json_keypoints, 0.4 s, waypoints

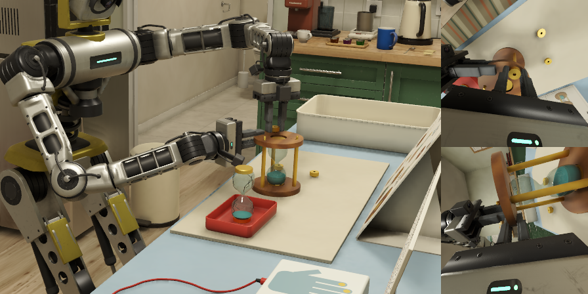R 502 130 939, 31 95 0, 0 0 -100, 12. L 522 175 959, 0 0 -100, 52 86 0, 24. Base. Camera 1401 -1405 1451, -53 80 -29, 83 56 3
{"right": {"points": [464.7, 16.2, 939.6, 501.8, 130.3, 955.3, 501.9, 130.3, 923.6]}, "left": {"points": [521.9, 175.5, 1079.0, 533.5, 194.3, 959.0, 510.6, 156.4, 959.0]}, "base": [0.0, 0.0, 0.000]}

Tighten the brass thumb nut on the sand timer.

{"right": {"points": [464.6, 16.0, 940.1, 501.9, 130.0, 949.9, 501.9, 130.0, 929.8]}, "left": {"points": [521.8, 175.4, 1084.0, 535.5, 198.9, 964.0, 508.6, 151.6, 964.0]}, "base": [0.2, -0.1, 0.000]}
